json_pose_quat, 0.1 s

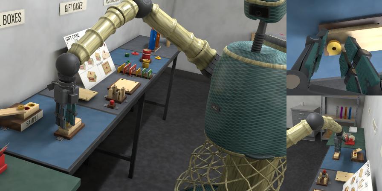R 873 -64 864, 0 0 -100, -92 -40 0, 32. Base. Camera 1142 1048 1485, -43 -81 -39, -90 42 14
{"arm": {"position": [0.873, -0.064, 0.864], "rotation": [0.001, 0.836, -0.549, -0.001], "gripper": 0.032}, "base": [0.000, 0.000, 0.000]}

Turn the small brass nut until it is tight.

{"arm": {"position": [0.872, -0.063, 0.863], "rotation": [0.001, 0.938, -0.346, -0.001]}}
